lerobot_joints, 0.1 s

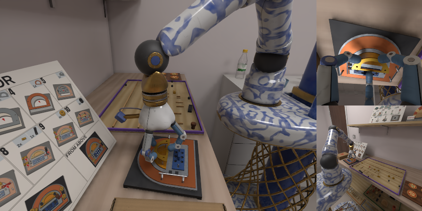R joints -55 46 -29 88 28 57 132, 467 310 40, -8 1 -100, -42 -91 3, 44, tips 0 -28 132, 26 15 133, -27 16 133. Torso joints 550. Base. Camera 451 669 348, 5 -90 -42, -100 -6 1
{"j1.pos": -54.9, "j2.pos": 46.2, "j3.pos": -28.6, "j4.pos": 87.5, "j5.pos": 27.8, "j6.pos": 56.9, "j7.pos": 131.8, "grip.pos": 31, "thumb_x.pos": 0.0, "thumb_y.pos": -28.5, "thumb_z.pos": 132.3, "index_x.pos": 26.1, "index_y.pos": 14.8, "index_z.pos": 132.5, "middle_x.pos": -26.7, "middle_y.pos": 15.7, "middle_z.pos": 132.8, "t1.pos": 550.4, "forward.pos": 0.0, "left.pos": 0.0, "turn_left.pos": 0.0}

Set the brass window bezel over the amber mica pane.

{"j1.pos": -55.7, "j2.pos": 46.3, "j3.pos": -29.1, "j4.pos": 87.8, "j5.pos": 27.2, "j6.pos": 56.1, "j7.pos": 132.5, "grip.pos": 20, "thumb_x.pos": 0.0, "thumb_y.pos": -27.6, "thumb_z.pos": 132.0, "index_x.pos": 20.8, "index_y.pos": 14.5, "index_z.pos": 131.2, "middle_x.pos": -19.2, "middle_y.pos": 13.4, "middle_z.pos": 129.1, "t1.pos": 550.5, "forward.pos": 0.0, "left.pos": 0.1, "turn_left.pos": 0.0}
